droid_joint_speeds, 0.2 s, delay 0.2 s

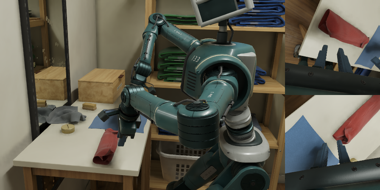R joints 122 28 -133 128 71 -33 -53, 389 -48 80, 28 36 -89, 29 85 44, 23. L joints 82 77 -89 135 -98 59 -103, 365 203 90, 26 -38 -89, 24 -86 45, 25. Torso joints 332. Base. Camera 191 1116 542, 11 -95 -30, -99 -12 2

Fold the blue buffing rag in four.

[-0.14, 0.39, 0.17, -0.03, 0.20, -0.50, 0.07, 0.75, 0.12, -0.78, 0.00, -0.16, -0.18, 0.47, 1.23, 0.73, -0.001, 0.000, 0.000, 0.00]
